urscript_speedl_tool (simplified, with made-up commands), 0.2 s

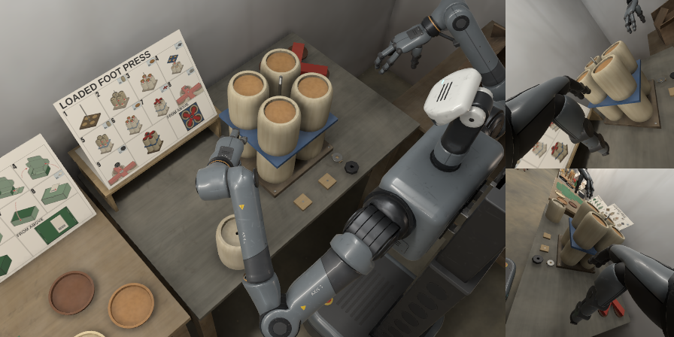R 447 1114 1079, -14 99 -4, -96 -14 -23, 96, tips 17 -13 122, 29 102 125, 6 107 124, -13 40 66. L -43 1084 715, 3 94 35, -19 35 -92, 96, tips 17 13 122, 29 -106 123, 6 -107 124, -13 -40 66. Base. Camera 1399, 0 84 53, 100 0 0

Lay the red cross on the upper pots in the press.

right: speedl(in_tool([0.000, 0.000, 0.000, 0.00, 0.00, 0.00]), a=5)
right: rq_move(0)
right: set_thumb([0.000, 0.000, 0.000])
right: set_index([0.000, 0.000, 0.000])
right: set_middle([0.000, 0.000, 0.000])
right: set_ring([0.000, 0.000, 0.000])
left: speedl(in_tool([0.000, 0.000, 0.000, 0.00, 0.00, 0.00]), a=5)
left: rq_move(0)
left: set_thumb([0.000, 0.000, 0.000])
left: set_index([0.000, 0.000, 0.000])
left: set_middle([0.000, 0.000, 0.000])
left: set_ring([0.000, 0.000, 0.000])
set_base([0.073, 0.000, 0.02])
